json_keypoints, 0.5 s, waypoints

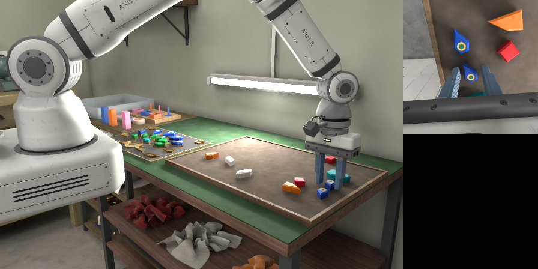R 592 -289 30, 0 0 -100, -16 99 0, 36. Base. Camera -53 -733 355, 53 81 -27, 83 -55 -3
{"arm": {"points": [591.9, -289.0, 149.7, 596.8, -316.3, 29.6, 587.5, -260.7, 29.8]}, "base": [0.0, 0.0, 0.000]}

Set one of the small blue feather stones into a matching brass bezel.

{"arm": {"points": [592.1, -289.0, 149.3, 595.1, -304.1, 29.3, 589.9, -273.2, 29.3]}, "base": [0.1, 0.0, 0.000]}
